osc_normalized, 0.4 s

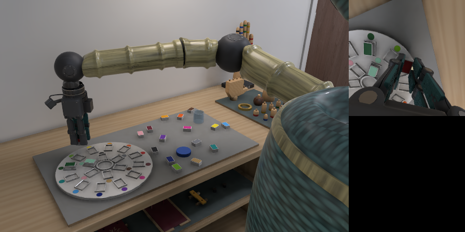R 747 279 71, 1 1 -100, 85 -53 1, 20. Camera -166 452 578, 78 -44 -44, -49 -87 0

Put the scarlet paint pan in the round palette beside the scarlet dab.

[-0.294, -0.370, 0.034, 0.002, 0.000, 0.410, 0.72]
